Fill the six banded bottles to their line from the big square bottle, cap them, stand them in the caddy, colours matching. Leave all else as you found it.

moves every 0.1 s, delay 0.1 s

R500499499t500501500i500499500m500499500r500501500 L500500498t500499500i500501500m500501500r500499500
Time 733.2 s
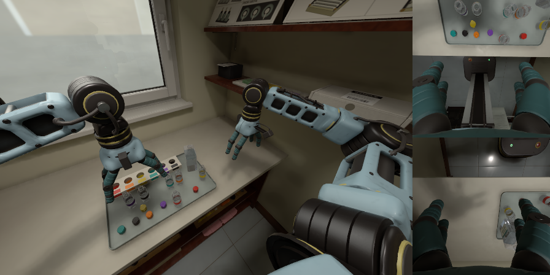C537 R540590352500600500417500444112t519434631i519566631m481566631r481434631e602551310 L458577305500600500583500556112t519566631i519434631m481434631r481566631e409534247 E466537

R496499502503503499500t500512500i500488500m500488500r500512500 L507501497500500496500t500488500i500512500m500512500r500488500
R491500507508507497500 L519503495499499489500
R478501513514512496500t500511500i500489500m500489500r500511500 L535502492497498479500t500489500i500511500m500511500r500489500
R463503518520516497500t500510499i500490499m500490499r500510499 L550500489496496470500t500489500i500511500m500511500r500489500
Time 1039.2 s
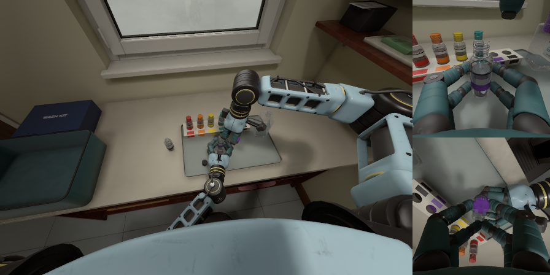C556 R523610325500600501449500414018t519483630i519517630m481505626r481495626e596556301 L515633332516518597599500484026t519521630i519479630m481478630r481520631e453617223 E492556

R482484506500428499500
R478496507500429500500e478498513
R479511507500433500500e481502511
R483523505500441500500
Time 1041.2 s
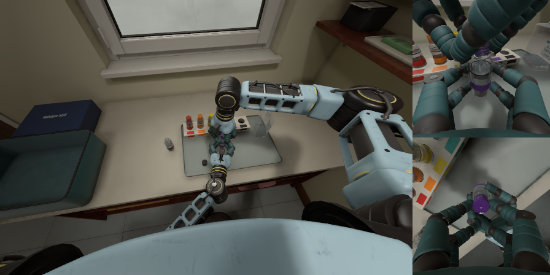C556 R514617328500600500577500436018t519483630i519517630m481505626r481495626e587558306 L517633332517519597599499483025t519521630i519479630m481478630r481520631e453617224 E492556

R499504499
R499504499
R499499499 L499499499
hold
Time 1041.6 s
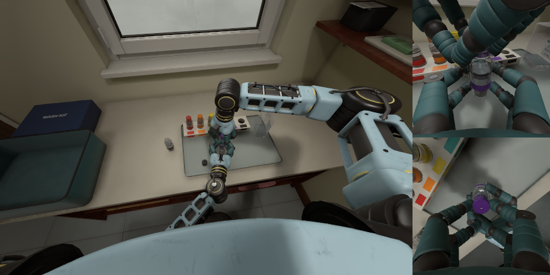C556 R514618329500600501577500436018t519483629i519517630m481505626r481495626e587558306 L517633332517519597599499483025t519520630i519479630m481478631r481520631e453617225 E492556

hold
hold
hold
hold
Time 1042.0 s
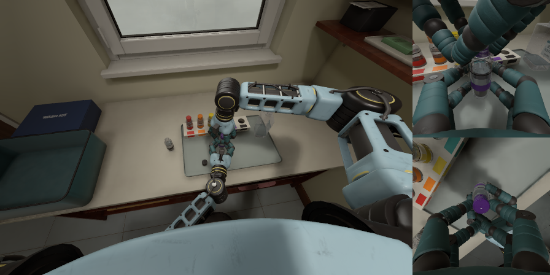C556 R514618329500600500577500436018t519483630i519517630m481505626r481495626e587558306 L517633332517519597599499483025t519520630i519479630m481478631r481520631e453617225 E492556

hold
hold
hold
R498499501500513500500
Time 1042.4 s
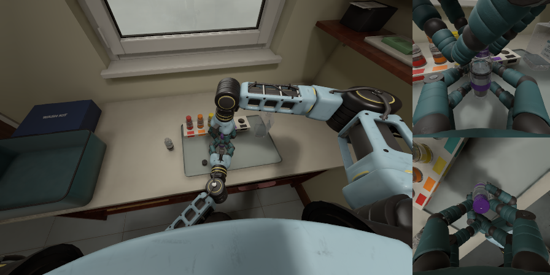C556 R514618329500600500577500436018t519483630i519517630m481505626r481495626e587558306 L517633332517519597599499483025t519520630i519479630m481478631r481520631e453617225 E492556

R497499503500528500500
R495500506500546500500
R495500508500558500500
R496500509500565500500
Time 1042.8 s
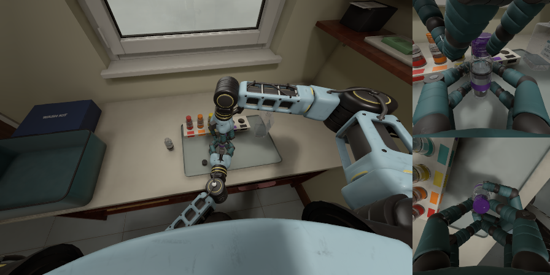C556 R513618330500600500550500413018t519483630i519517630m481505626r481495626e586559307 L517633332517519597599499483025t519520630i519479630m481478631r481520631e453617225 E492556

R498500510500568500500e495502502
R500500511501569500500e497502501
R502500510501569500500t500522491i500465479e500500500
R504500510501569500500
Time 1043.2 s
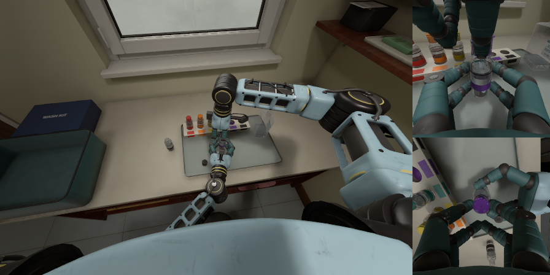C556 R512618334500600500472500404018t519483630i519517630m481505626r481495626e584560307 L517633332517519597599499483025t519520630i519479630m481478631r481520631e453617225 E492556

R507500508500569500500
R509500506500570500500
R510500505500570500500
R511500503501569500500
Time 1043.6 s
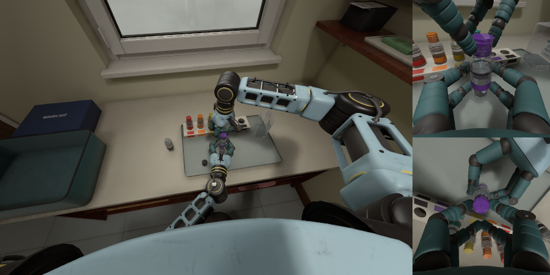C556 R515618337500600500411500455018t519483630i519517630m481505626r481495626e585561307 L517633332517519597599499483025t519520630i519479630m481478631r481520631e453617225 E492556

R511500500501569500500e509503495
R511500497501569500500e509502495
R511500495500569500500e509501495
R510500493500569500500
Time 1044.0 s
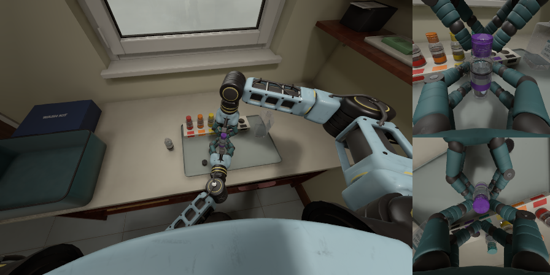C556 R518618337500600500403500525018t519483630i519517630m481505626r481495626e588563305 L517633332517519597599499483025t519521631i519479630m481478631r481520631e453617225 E492556

R508500491500569500500
R506500489500569500500
R504500488500569500500
R502500487500570500500e507504495
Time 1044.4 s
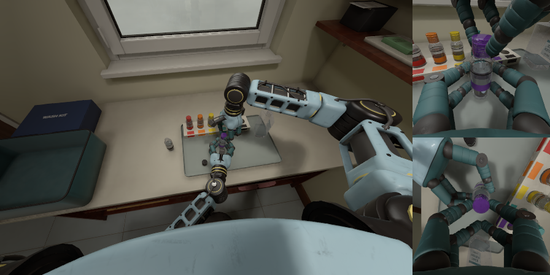C556 R521618335500600500452500588018t519483630i519517630m481505626r481495626e591564303 L517633332517519597599500483025t519521631i519480630m481478631r481520631e453617225 E492556

R500500487500570500500e504503497
R497500487500569500500
R495500488500569500500
R493500489500569500500
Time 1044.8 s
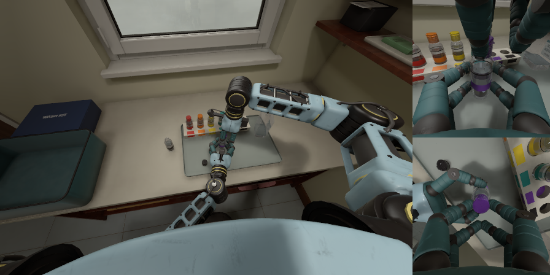C556 R522618331500600500531500595018t519483630i519517630m481505626r481495626e592566302 L517633332517519597599500483025t519521631i519480630m481478631r481520631e453617225 E492556

R491500491500568500500
R491500493500560500500e493506502
R492500495500550500500e494504502
R494500497500532500500
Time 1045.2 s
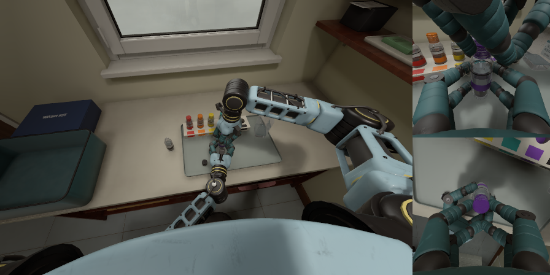C556 R519618328500600500592500538018t519483630i519517630m481505626r481495626e591568302 L517633332517519597599500483025t519521631i519480630m481478631r481520631e453617225 E492556

hold
hold
hold
hold
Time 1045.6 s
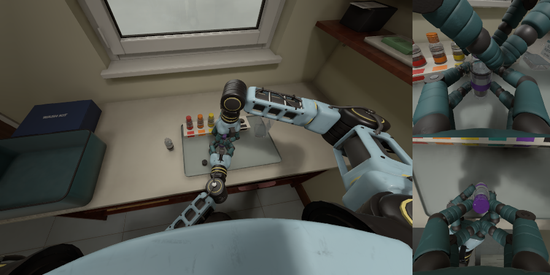C556 R518619328500600500598500518018t519483630i519517630m481505626r481495626e590569302 L517633332517519597599499483025t519521631i519480630m481478631r481520631e453617225 E492556

hold
hold
hold
R500500499500499500500t500517493i500473486m500484491r500516491
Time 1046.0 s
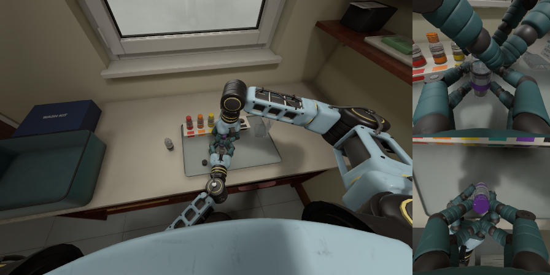C556 R518619328500600500598500518018t519483630i519517630m481505626r481495626e590569302 L517633332517519597599499483025t519521631i519480630m481478631r481520631e453617225 E492556

R500500499500496500500t500506498i500490496m500494497r500506497
R502500499500488500500t500499500i500501500m500501500r500499500
R503500500500478500500t500497500i500503500m500503500r500497500
R505499502500463500500t500496500i500504500m500504500r500496500
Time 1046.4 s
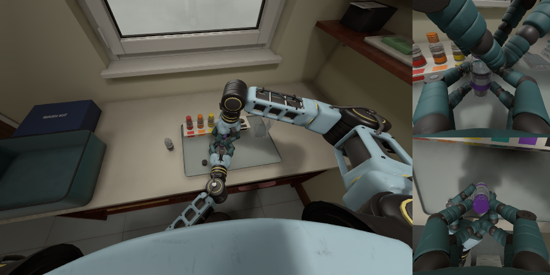C556 R518619328500600500596500527021t519481630i519518631m481507627r481493627e590569302 L517633332517519597599499483025t519521631i519480630m481478631r481520631e453617225 E492556

R507499503500450499500
R507499505500441499500
R507500506500438500500m500506501r500494501e504491500
R505500508500437500500m500509503r500491503
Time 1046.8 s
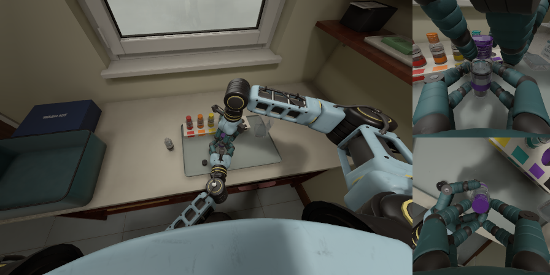C556 R521619329500600500566500575028t519478630i519522631m481510627r481490627e591568301 L517633332517519597599499483025t519521631i519480630m481478631r481521631e453617225 E492556

R503499509500437500500m500510503r500490503
R501499510500436500500t500500501m500508503r500492503
R499499510500436500500i500501501m500506502r500494502
R497499509501437500500
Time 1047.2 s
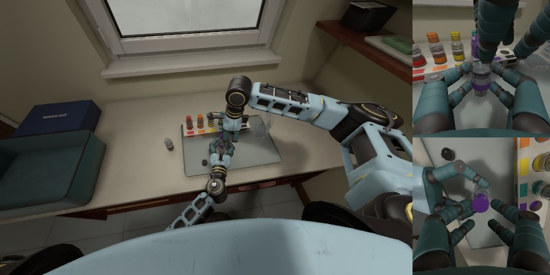C556 R522619333500600500497500600028t519478631i519522631m481520630r481480630e592565302 L517633332517519597599499483025t519521631i519480630m481478631r481520631e453617225 E492556

R495499508501437500500t500499500i500501500e494494505
R493499507501437500500e492494506
R492499506500436500500e490494507
R491499505500436499500e491496506
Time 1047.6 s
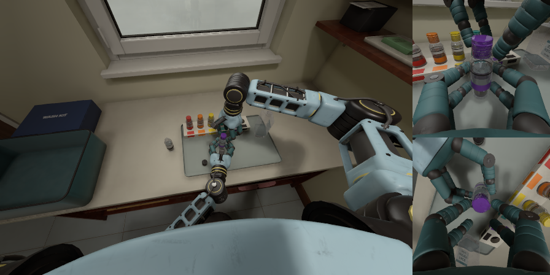C556 R521619336500600500430500571030t519477631i519523631m481522631r481478631e590564303 L517633332517519597599499483025t519521631i519480630m481478631r481521631e453617225 E492556

R490499503500438500500e490497506
R490499501500444500500e492497505
R491500500500453500500e493498504
R494499499501469500500e495498503
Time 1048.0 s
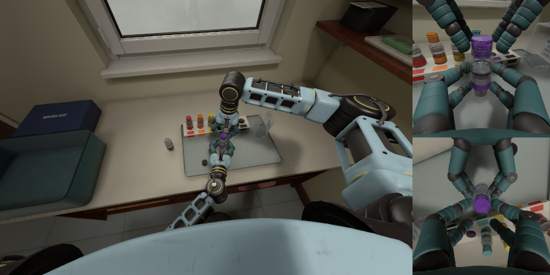C556 R518619337500600500400500508030t519477631i519523631m481522631r481478631e587562305 L517633332517519597599499483025t519521631i519480630m481478631r481521631e453617224 E492556

hold
hold
hold
hold
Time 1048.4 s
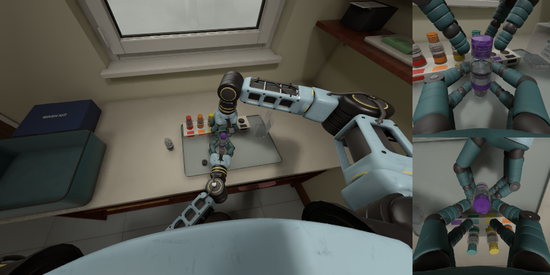C556 R517618337500600500401500489030t519477631i519523631m481522631r481478631e586562306 L517633332517519597599499483025t519521631i519480630m481478631r481521631e453617224 E492556

hold
hold
hold
hold
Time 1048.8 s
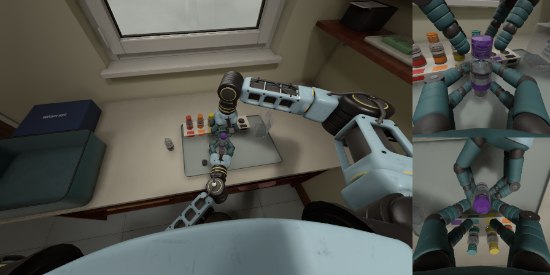C556 R517618337500600500401500489030t519477631i519523631m481522631r481478631e586562306 L517633332517519597599499483025t519521631i519480630m481478631r481521631e453617224 E492556

hold
R499500499t500508500i500492500m500492500r500508500
R499501498500501500500t500503499i500496499m500496499r500504499
Rt500510497i500485495m500484495r500516495
